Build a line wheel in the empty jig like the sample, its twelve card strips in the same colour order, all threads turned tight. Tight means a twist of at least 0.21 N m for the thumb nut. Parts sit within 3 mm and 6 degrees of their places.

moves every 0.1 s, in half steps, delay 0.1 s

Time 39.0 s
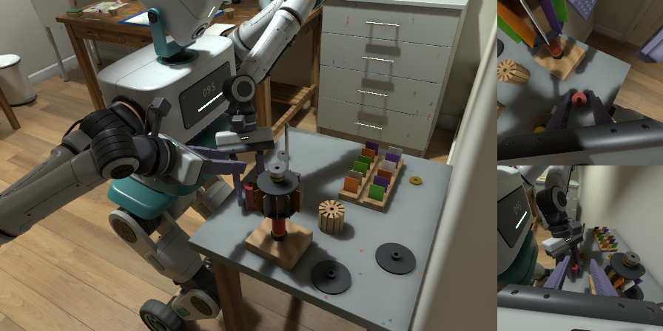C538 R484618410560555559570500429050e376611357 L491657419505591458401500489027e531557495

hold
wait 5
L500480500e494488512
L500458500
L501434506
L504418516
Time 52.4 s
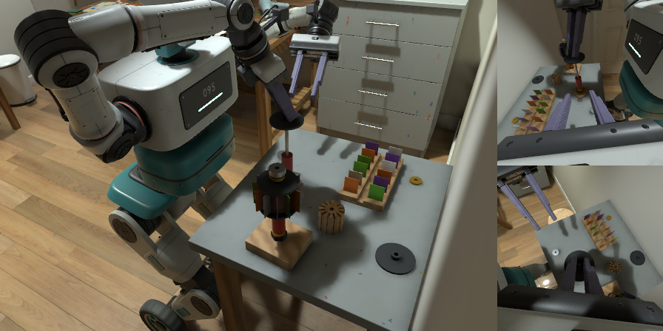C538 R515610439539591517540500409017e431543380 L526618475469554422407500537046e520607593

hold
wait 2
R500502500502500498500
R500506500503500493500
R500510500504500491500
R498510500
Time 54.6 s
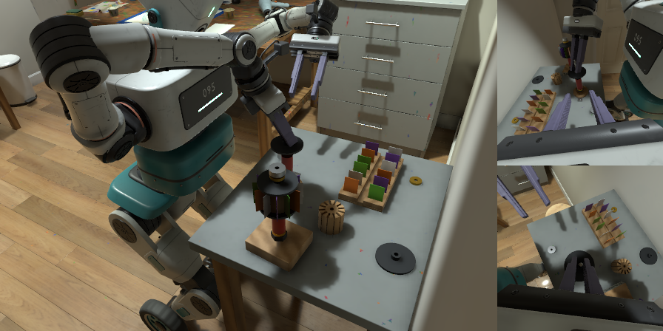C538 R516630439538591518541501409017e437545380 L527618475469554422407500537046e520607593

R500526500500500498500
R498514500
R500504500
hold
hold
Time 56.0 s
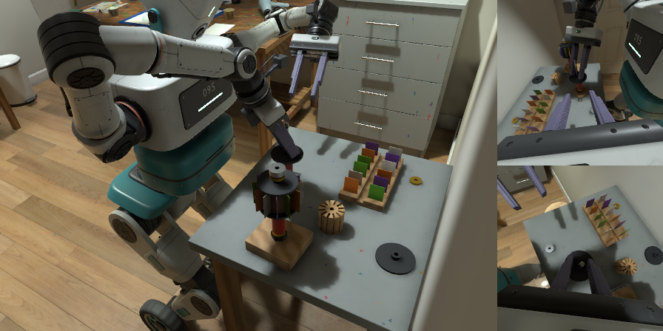C538 R516634439539590517541500409036e438545381 L527618475469554422407500537046e520607593

R473482488 L514512462508498498500
R456472477502498498500 L524518435513496495500
R446468469503496495500e428530442 L534524414517494492500
R445470455509488486500e406568412 L536526404521494491500e578422411
R450476444513480477500e385606399 L533526402521494493500e571422398
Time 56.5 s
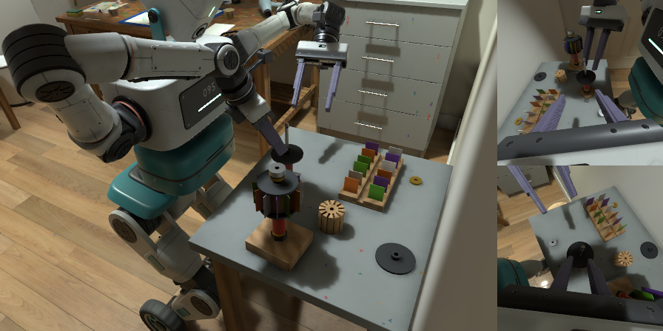C538 R505627434542588520543500410036e420552367 L532622460473564428406500534074e536592577

R452480441516478472500e373632410 L528524404519494494500e556432395
R453480445518478471500e372650434 L519524410517494494500e544442396
R453480447518478471500 L515524413517494492500e533444392
R450480444521478473500 L509526404519494492500
R452478443521478475500 L502528389521492493500
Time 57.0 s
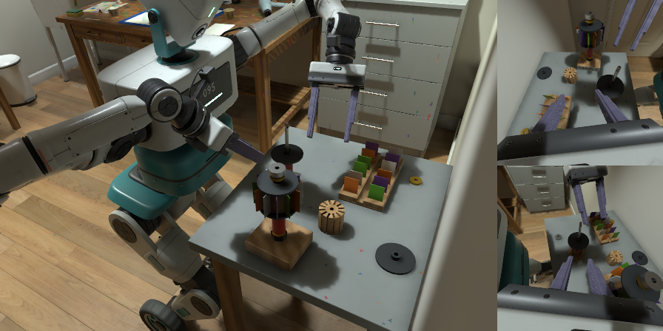C538 R492621419557569544561500421036e386594353 L538629434481577440405500530074e548576546

R461482453518482480500 L492530383523492493500
R473486469513488487500 L486530384523492493500
R484492483507494494500 L486530403519494494500
L489532423515494495500e473490391
L495534452509496496500
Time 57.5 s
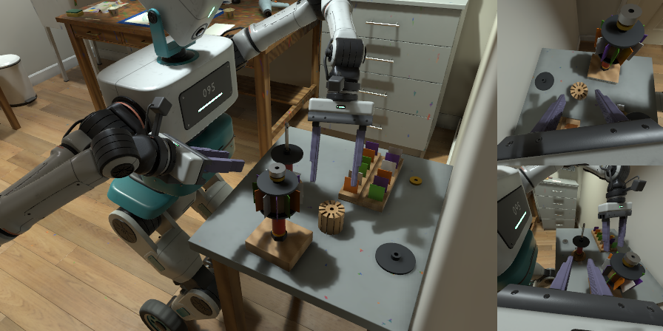C538 R484618410560554559570500429036e375611358 L535638405488589456403500525074e545569507

R502500500500500500500 L497536478
L501526496
hold
hold
hold
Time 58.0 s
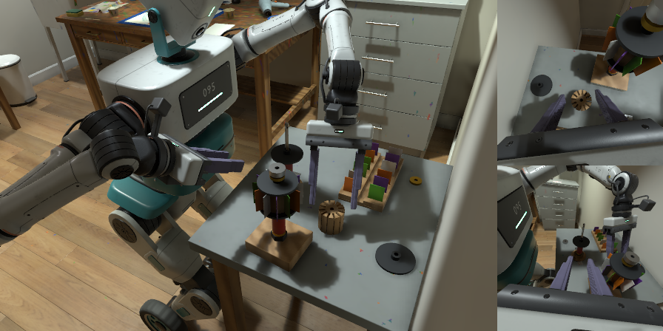C538 R484617409560554559570500429036e376611358 L535644400490590459403500524074e544570502

hold
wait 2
L500518500
L500536498
L498548498502500502500
L498552500
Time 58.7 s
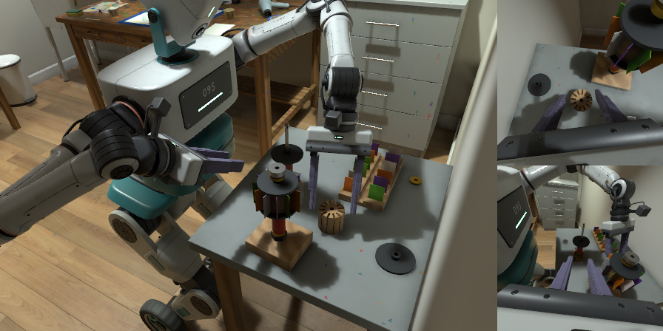C538 R484617410560554559570500429036e376611358 L534650400490591459403500524074e545573501

L500546500
L500534500
L500518500
hold
hold
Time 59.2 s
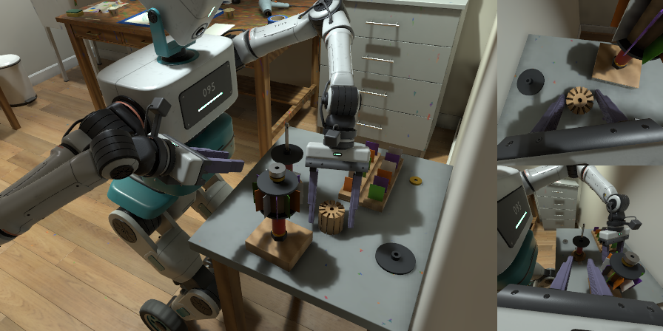C538 R484617410560554559570500429036e376611358 L534658400490591459403499524074e546576500

L500500500500498500460
L500500500500500500460
L500500500500500500460
hold
L500500500500500500460
L500500500500500500490
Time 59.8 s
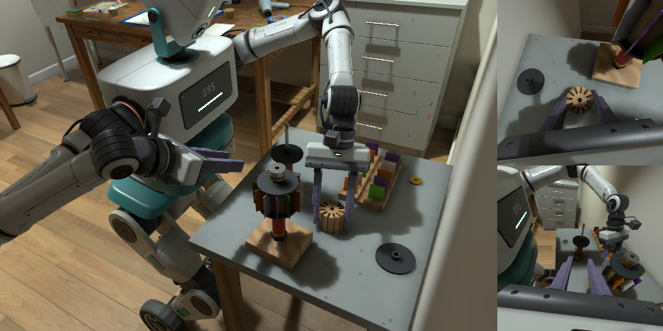C538 R484617409560554559570500429036e376611358 L534658400490591459403499523054e546576500

L500500500500500500490
L500500500500500500490
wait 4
L500482500
L500458502
L499434506500498498500
L495418515500496500500e485456524
L492406537500490500500e481444545
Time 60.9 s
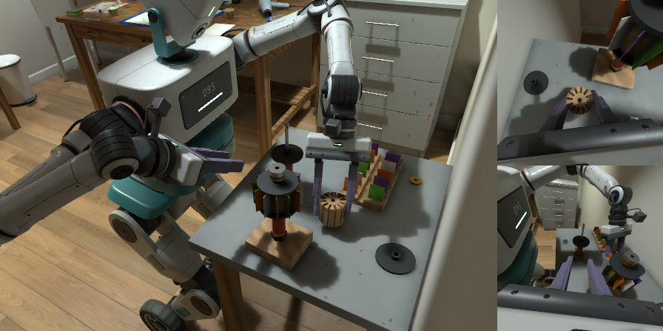C538 R484618409560554559570500429036e376611358 L534647401491591459402500522054e544570503

L486402558500486500500e480438566
L483400571500482500500
L482400576500480502500
L483402578502480502500
L483402578502480502500
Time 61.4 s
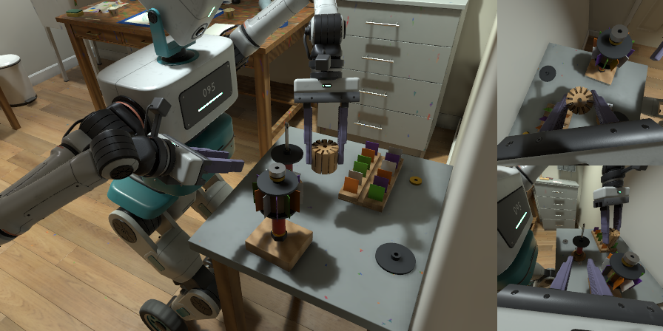C538 R484617409560554559570500429036e376611358 L531620419497590457400500506054e538555524

L481400578502480502500e459462573
L477406579502480500500
L458434577500476500500
L439470575500474502500
L431506559502478502500e484498540
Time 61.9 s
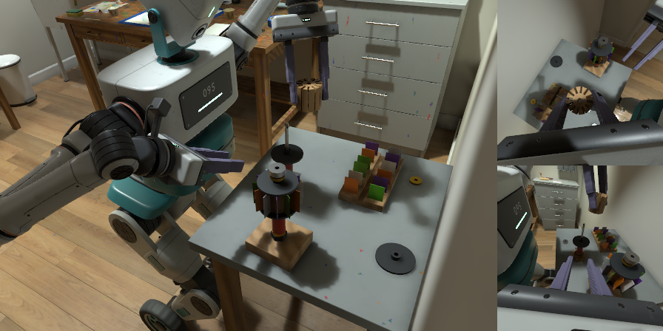C538 R484617410560554559570500429036e376611357 L522598440506590457401500485054e526547544

L439532538502484500500e505508515
L461540519502490502500e511508502
L481536508500496502500
L494522501
hold
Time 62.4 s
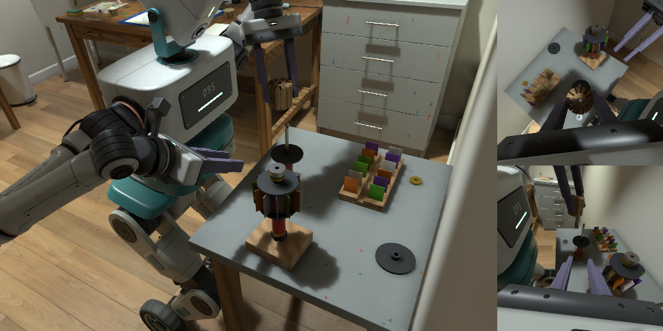C538 R484618409560554559570500429036e376611358 L511606448511591459403500475054e528548546

hold
hold
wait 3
L503500487500498500500
L508502472500496500500
R500500500 L512502460500494500500
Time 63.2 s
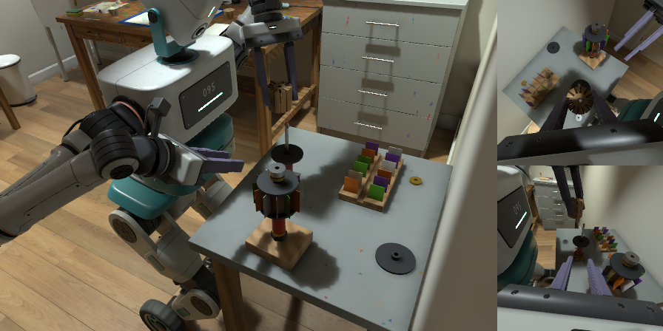C538 R484617410560554559570500429036e376611358 L512606446511591459403500474054e528548543

L513504456500494500500
L510510463500494500500
L508516474
L505520487
L502522498
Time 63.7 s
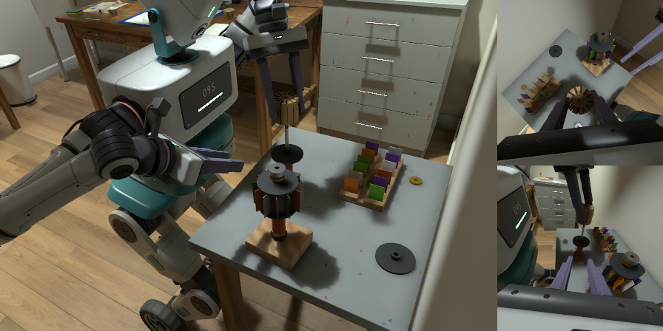C538 R484617410560554559570500429036e376611357 L514609436513591460405500470054e528546535

L498516500496500499500
L498510500493500497500
L500508502493500497500
L502510502493500497500
L500510502
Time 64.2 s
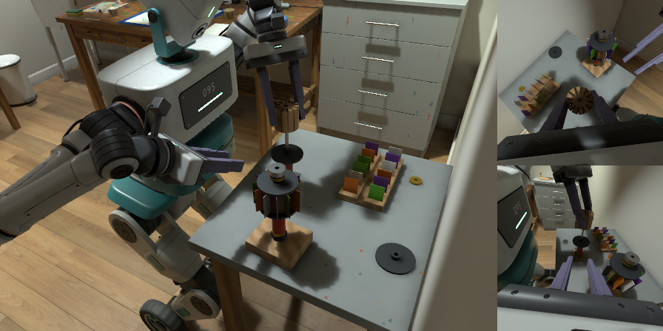C538 R484617410560554559570500429036e376611358 L514613436514589456405500470054e528547537

L498512502
L498514500
L498516500e496496499
L500510502
hold
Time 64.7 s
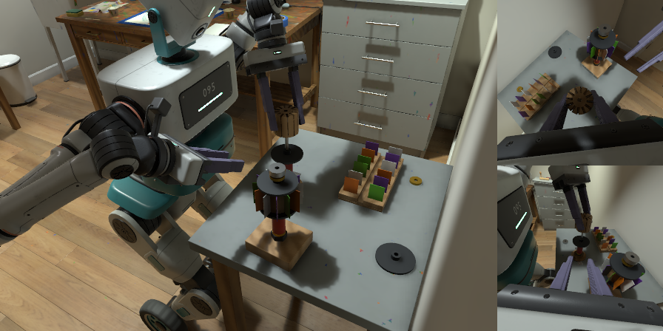C538 R484617410560554559570500429036e376611358 L514617437514588455405500470054e528547538

L500500500
hold
hold
L502510498507500503500
L502522498511500504500
L502540498509500502500
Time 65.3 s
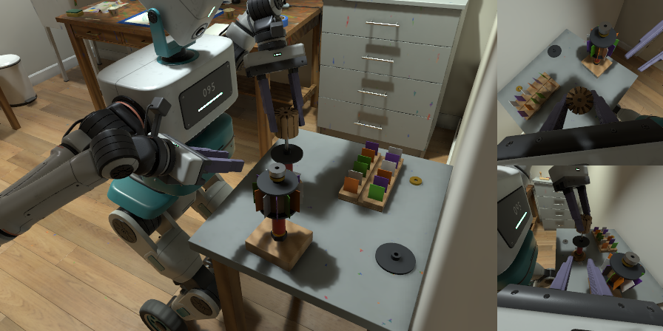C538 R484617410560554559570500429036e376611358 L514618436513590458405500470054e529547535

L500552500
L500546500
L498532500
L498524500
L500518500
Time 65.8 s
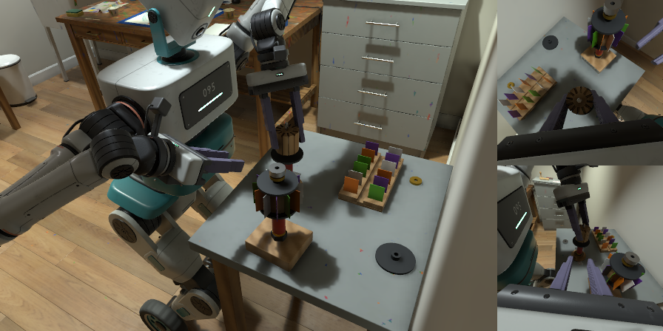C538 R484617410560554559570500429036e376611357 L514629436513591460405500470054e530548531

L500510502
hold
L500500500
hold
hold
hold
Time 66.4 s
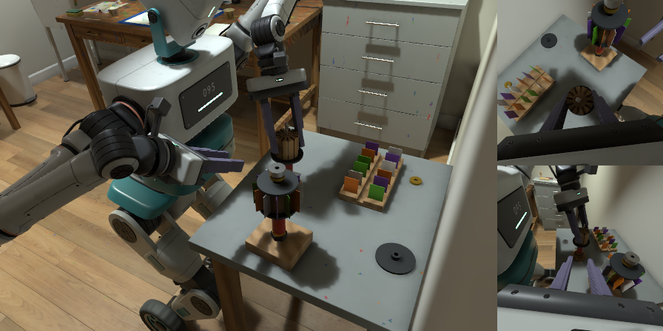C538 R484617410560554559570500429036e376611357 L514631436513591460405500470054e531548530

L500500500500500500520
hold
hold
hold
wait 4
L495490515
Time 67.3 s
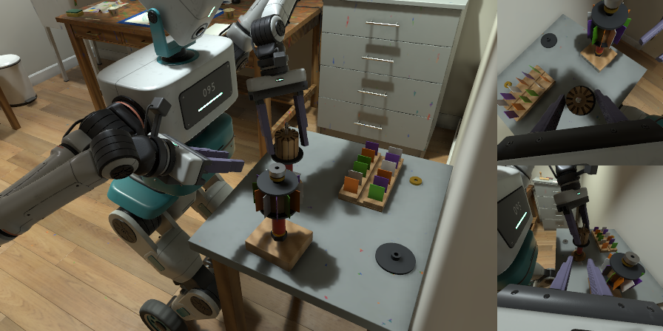C538 R484617410560554559570500429036e376611358 L514631436513591460405500470074e531548530

L491480533500500500460
L491472553500506500460
L499472568500518500460e508530588
L523484565500544500460e534568597
L544500548502570502469e553596580
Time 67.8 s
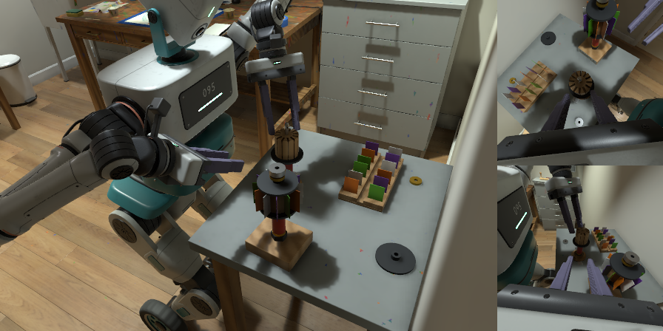C538 R484617410560554559570500429036e376611358 L514625450506591458401500486034e534556550

L553514519502584502500
L552518492502590500500
L549518481500592498500
L549520479500592500500e541538437
L551520480500592500500
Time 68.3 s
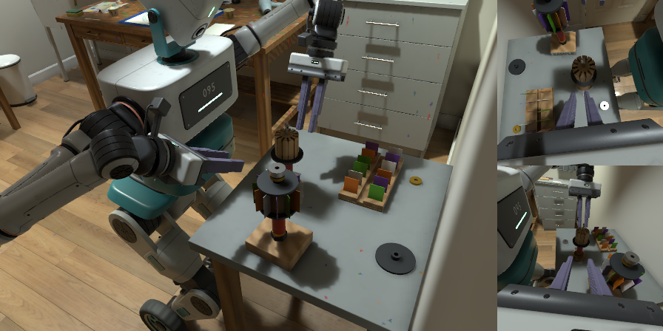C538 R484617410560554559570500429036e376611357 L528629450472591468423499564020e548575546

L551518482500592498500
L554518484498592498500
L556518485498592498500e512520391
L558518485500592498500
L558518485500590498500
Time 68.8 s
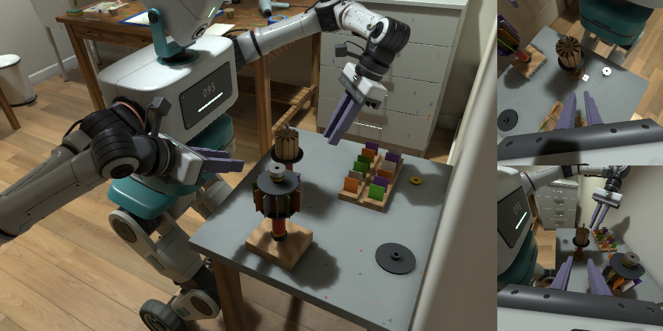C538 R484617410560554558570500429036e376611357 L543634446457590500499499600020e553582517

L557522487500582498500
L551526489499572496500e473502406
L533532493499548496500e477494444
L518532496499522496500e492504475
L510522500
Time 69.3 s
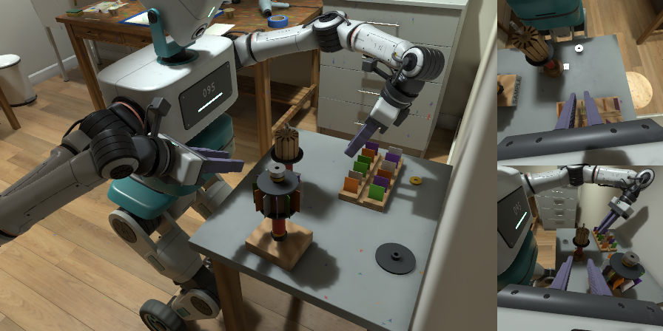C538 R484617410560554559570500429036e376611357 L553642443463590522551500586020e548586497

hold
hold
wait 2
L500500500
hold
hold
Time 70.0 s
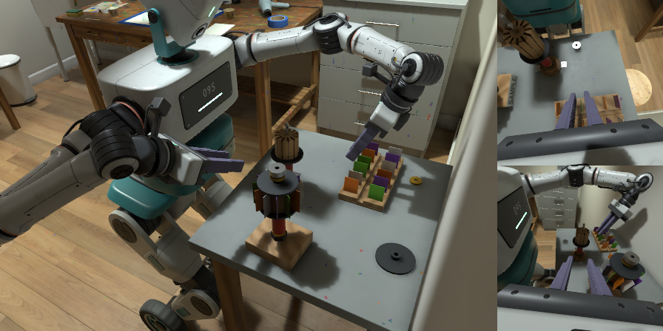C538 R484617410560554559570500429036e376611357 L554643443464591522551500586020e548586497

L500514498500502500500
L501530496
L501538496
L500534498498500500500
L498520500
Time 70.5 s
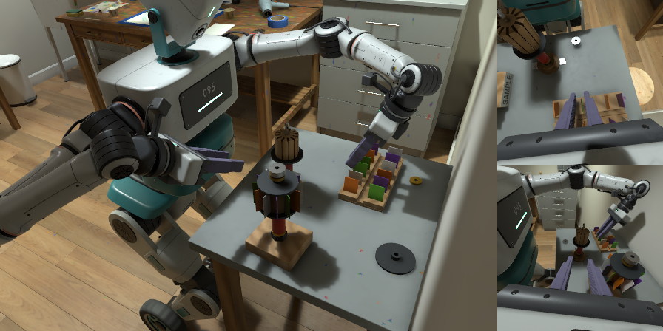C538 R484617410560554559570500429036e376611357 L554650442464591522552500586020e549589497

L500506500
hold
L500500500500500500480
hold
hold
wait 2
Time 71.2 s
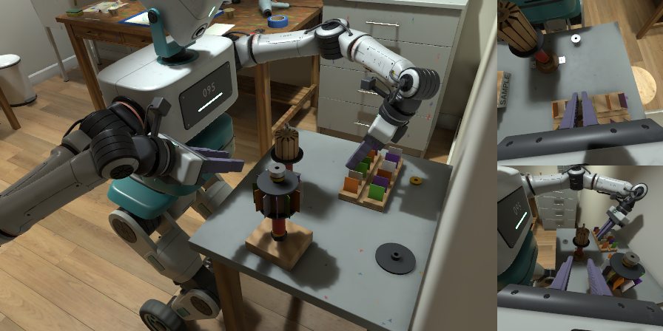C538 R484617410560554559570500429036e376611357 L554651442464591521552500586000e549590497

hold
hold
hold
L500484500
L500464500
L496440501
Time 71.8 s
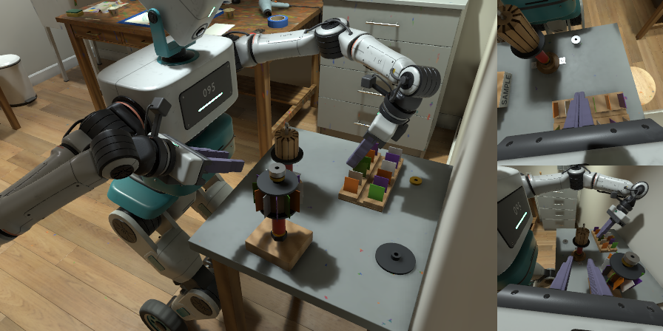C538 R484617410560554559570500429036e376611357 L554647442464591521552500586000e549588497

L488426503
L465424508e486442518
L438430516500498500500e489436535
L419432522502496500500
L409434525
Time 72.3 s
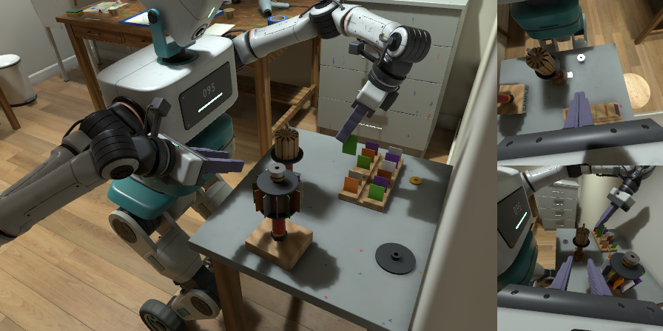C538 R484617410560554559570500429036e376611357 L542627446464591521550500586000e546574503

L405436523500496502500
L403436524e486456538
L403436526500496502500e481454533
L402438522e479458525
L407444505500498502500e476464503
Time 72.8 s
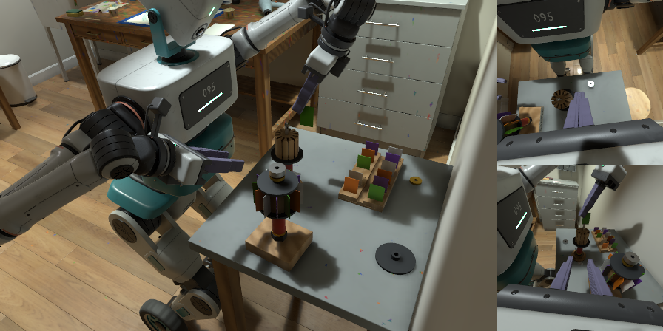C538 R484617410560554559570500429036e376611357 L516610453464591520548500588000e542562513

L414456484500496502500e473470481
L437484467e478484468
L463508461e485498462
L483522471
L493528487
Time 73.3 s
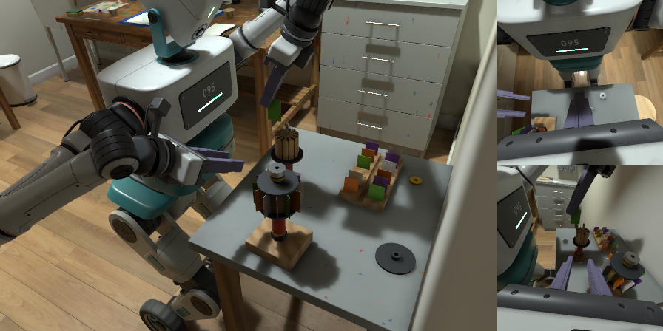C538 R484618410560554559570500429036e376611357 L501607446463591520546499589000e537559506

L500520498
hold
L500500500
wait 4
L500508500
L502518500
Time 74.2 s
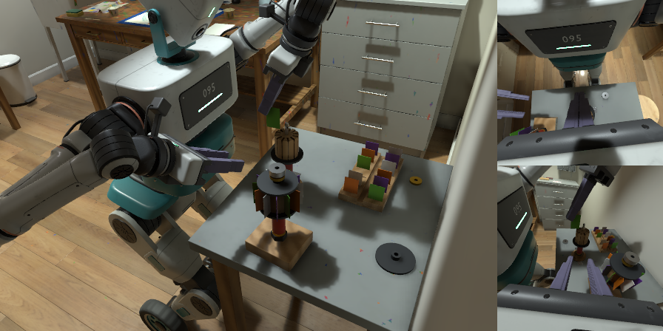C538 R484617410560554559570500429036e376611357 L501610445463591520546500589000e538560506

L502522500
L500522498
L500530500
L500540500e509508504
L500544500
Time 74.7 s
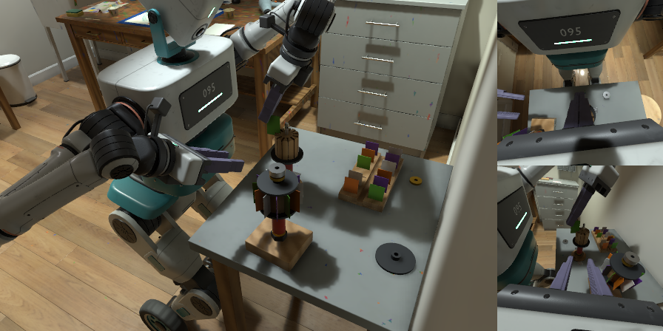C538 R484617410560554559570500429036e376611357 L501617445463591520546500589000e540562506

L502540500
L503532497
L505520497
L502510498
hold
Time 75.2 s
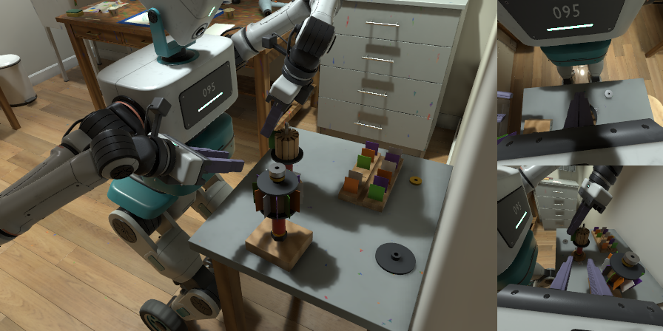C538 R484617410560554559570500429036e376611358 L502625445463591520546500589000e542565505

L500500500
hold
L500500500500500500510
L500500500500500500509
hold
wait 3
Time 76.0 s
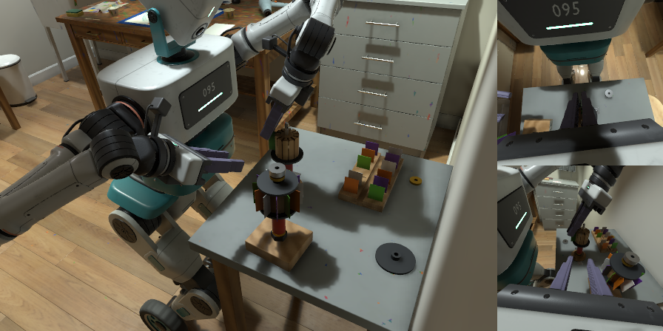C538 R484617410560554559570500429036e376611358 L502625445463591520546500589008e542565505

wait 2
L500482500
L502464502500500500512
L508454508
L520450518e493482522
L544454539e501486543
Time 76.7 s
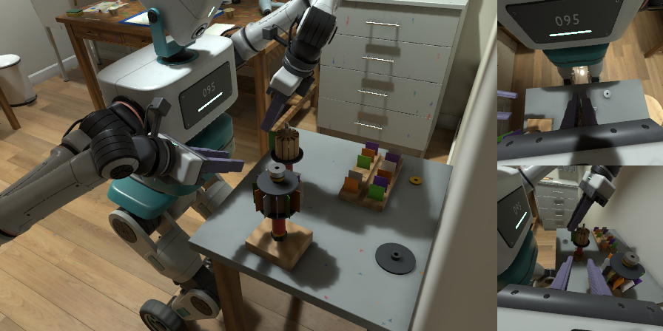C538 R484617410560554559570500429036e376611358 L503618446463591520546500589008e541562508

L566466557500502500500e513500557
L588492552500504500500e521516549
L600518535e523528530
L604542518502504500500e523536509
L604556505e521538493
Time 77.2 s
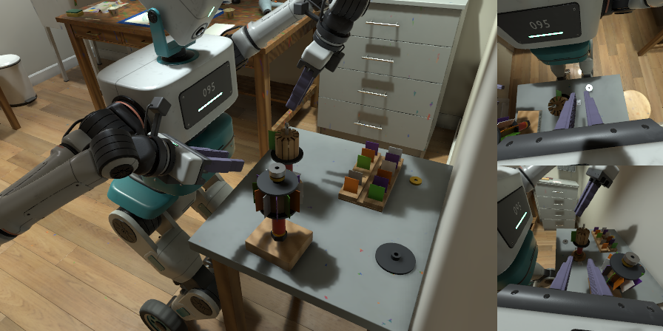C538 R484617410560554559570500429036e376611358 L525615457463591520548501588020e546567518

L602562498500504500500e515532484
L600562498500504498500e509522477
L600560498e508526472
L596558497502504498500e509536465
L578556499e509536467
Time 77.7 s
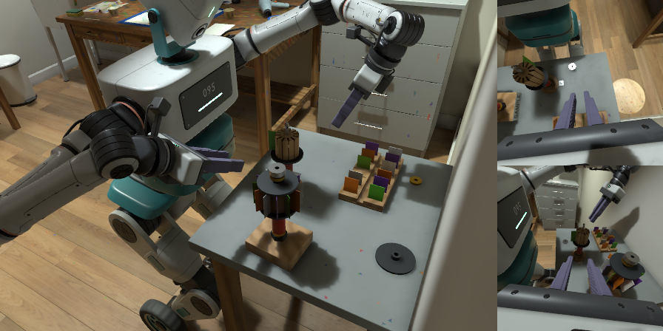C538 R484617410560554559570500429036e376611357 L552631457463590521550501586020e549576511

L555550498
L532544497
L514536497
L504522499
hold
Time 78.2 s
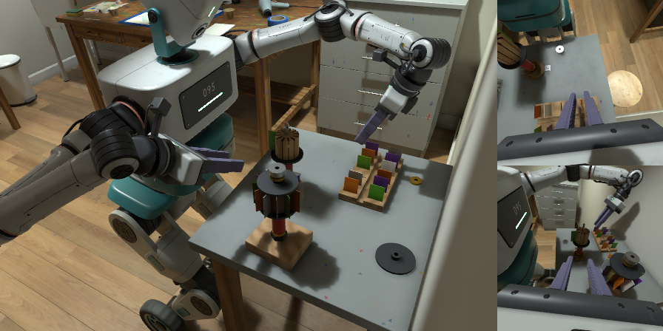C538 R484617410560554559570500429036e376611358 L563642457463590522551500586020e551582508

hold
hold
hold
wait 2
L500516500
L500530498
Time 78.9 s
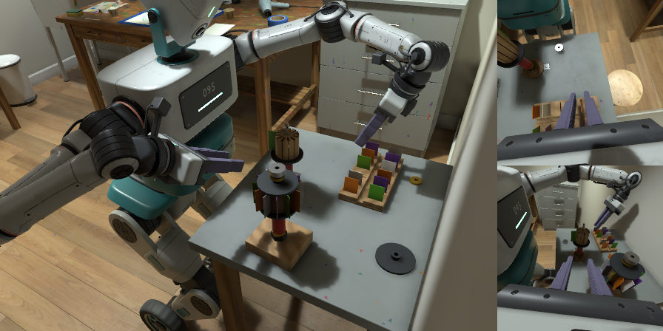C538 R484617410560554559570500429036e376611358 L563644457464591522551500586020e551583508

L502536498
L502534500
L500522502
L500506500498500498500
hold
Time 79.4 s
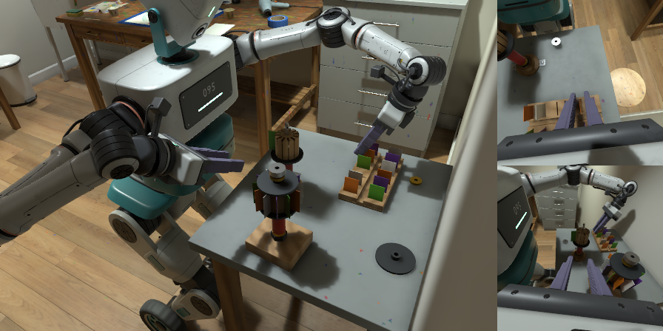C538 R484617410560554559570500429036e376611358 L563651457464591522551500586020e552586509

L500498500500500500480
L500500500
hold
hold
hold
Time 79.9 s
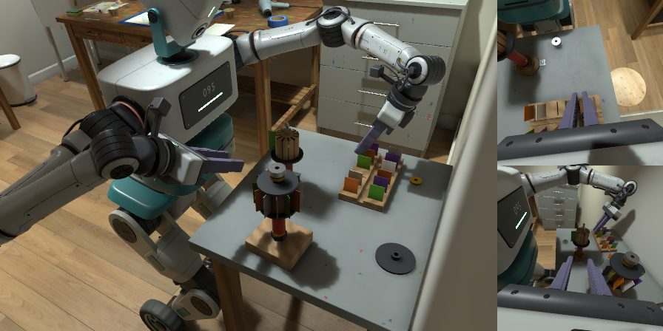C538 R484617410560554559570500429036e376611358 L563650457464591522551500586000e552586509

hold
hold
hold
L500482500
L498462500
L494438499
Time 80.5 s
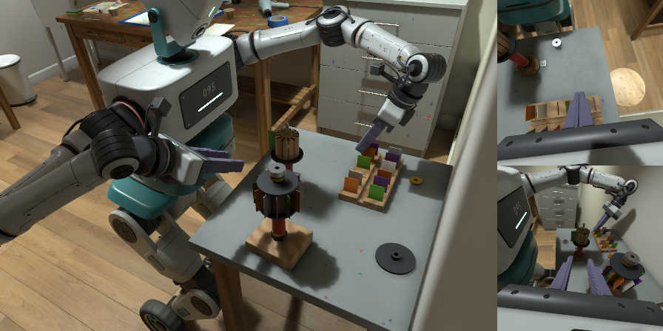C538 R484617410560554559570500429036e376611358 L563647457464591521551500586000e552584509

L484426500500496500500e487460505
L453426502500488500500
L423434503500482500500
L405438505500478500500
L395442505500474502500e485456553
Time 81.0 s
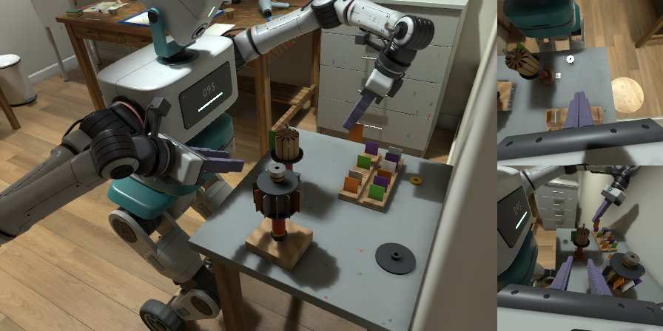C538 R484617410560554559570500429036e376611358 L547628457463591517541500591000e549573517

L388444505500472502500e480456550
L388444503500472502500e477458544
L388444503498474502500e476460538
L388444503498474502500e473460535
L390444496500472502500e470460523
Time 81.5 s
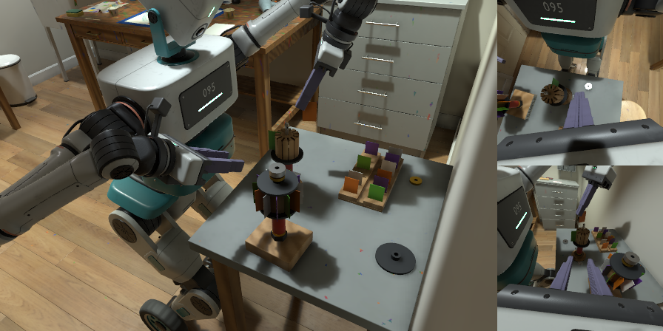C538 R484617410560554559570500429036e376611357 L517613459460591507517500599000e542561529

L397446480501474504500e466458506
L424462443501478504500e472464465
L456480412498482502500e478476431
L478500413498488502500e486492427
L491512434e493502442
